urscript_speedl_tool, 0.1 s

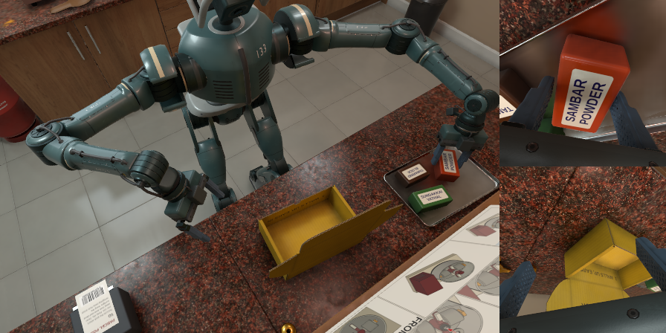R -126 688 309, 49 87 -12, 24 -1 97, 110. L 580 812 529, -6 96 -28, 98 0 -21, 61. Base. Camera 849, -4 84 55, 100 5 0

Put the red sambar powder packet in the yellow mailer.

speedl(in_tool([0.000, 0.000, 0.000, 0.00, 0.00, 0.00]), a=5) # right
rq_move(0) # right
speedl(in_tool([0.000, 0.000, 0.000, 0.00, 0.00, 0.00]), a=5) # left
rq_move(141) # left
set_base([0.000, 0.000, 0.00])
